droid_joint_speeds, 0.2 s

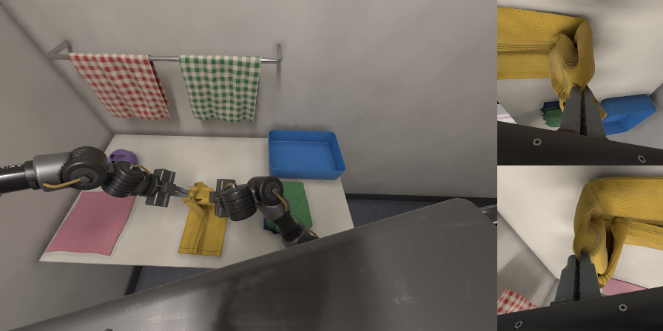R joints 7 -7 -27 120 -77 -91 24, 413 21 167, 55 30 -78, -83 28 -48, 3. L joints 81 40 -112 115 -36 -10 38, 448 128 167, 8 -52 -85, 89 -36 30, 3. Torso joints 855. Base. Head -15 56. Camera 119 -17 759, 54 -14 -83, -26 -97 0

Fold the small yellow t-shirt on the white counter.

[-0.11, 0.11, -0.30, 0.06, 0.26, -0.01, -0.59, 0.98, -0.05, 0.13, -0.13, 0.19, 0.07, -0.08, -0.68, 0.98, 0.000, 0.000, 0.000, 0.00, 0.00, 0.00]
